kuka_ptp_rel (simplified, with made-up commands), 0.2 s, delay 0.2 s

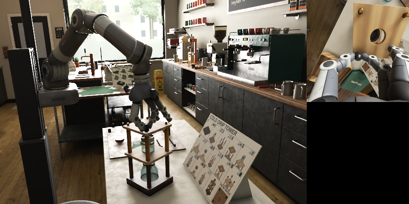R joints 57 47 -8 70 -11 75 -115, 389 -595 1090, 5 2 -100, 90 44 5, 16, tips 0 -20 175, 30 94 177, 0 20 177, -30 105 172. Torso joints 886. Base. Camera 119 -1527 1427, 30 92 -25, 95 -32 -4

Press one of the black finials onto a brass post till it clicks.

PTP_REL {A1 0.04, A2 0.50, A3 0.06, A4 -0.13, A5 0.17, A6 -0.42, A7 0.13}
GRIP(1.1)
SET_thumb({thumb_x 0.0, thumb_y 4.7, thumb_z -1.6})
SET_middle({middle_x 0.0, middle_y -6.0, middle_z -3.6})
SET_ring({ring_x 0.0, ring_y 1.1, ring_z -1.0})
